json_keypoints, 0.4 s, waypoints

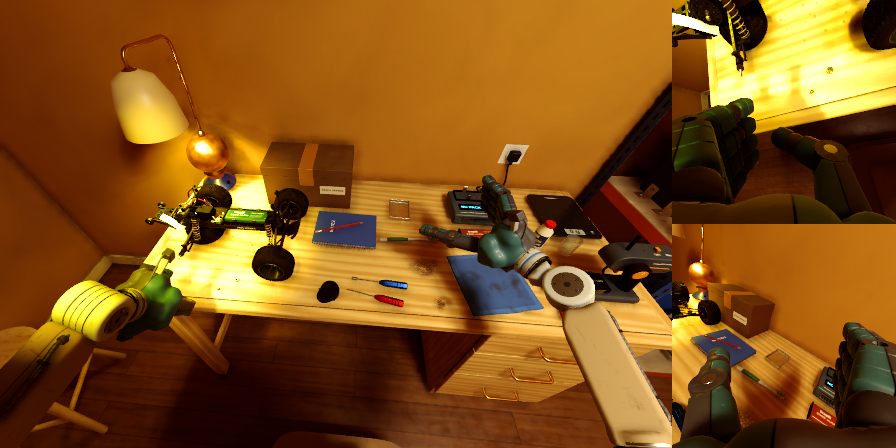R 627 -261 223, 87 48 -13, 49 -82 28, 156, tips 0 -96 181, 43 93 184, 14 93 184, -14 93 184, -43 93 184. L 412 433 79, 54 15 -83, -18 -94 -29, 22, tips 0 -4 170, 43 -52 184, 14 -52 184, -14 -52 184, -43 -52 184. Camera 100 8 695, 70 6 -71, 8 -100 0
{"right": {"points": [522.8, -318.4, 238.6, 583.5, -188.5, 198.3, 670.6, -334.0, 247.0], "thumb": [0.0, -95.8, 180.6], "index": [42.7, 92.8, 183.7], "middle": [14.2, 92.8, 183.7], "ring": [-14.2, 92.8, 183.7], "little": [-42.7, 92.8, 183.7]}, "left": {"points": [347.4, 415.3, 179.1, 408.0, 413.2, 73.4, 415.8, 453.1, 85.5], "thumb": [0.0, -4.1, 170.4], "index": [42.7, -52.3, 183.6], "middle": [14.2, -52.3, 183.6], "ring": [-14.2, -52.3, 183.6], "little": [-42.7, -52.3, 183.6]}}

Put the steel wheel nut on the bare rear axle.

{"right": {"points": [522.8, -318.6, 238.2, 583.6, -188.7, 198.2, 670.7, -334.2, 246.8]}, "left": {"points": [382.3, 384.1, 164.2, 423.9, 389.4, 49.8, 446.2, 420.5, 67.1], "thumb": [0.0, -4.3, 170.5], "index": [42.7, -52.1, 183.1], "middle": [14.2, -52.1, 183.1], "ring": [-14.2, -52.1, 183.1], "little": [-42.7, -52.1, 183.1]}}
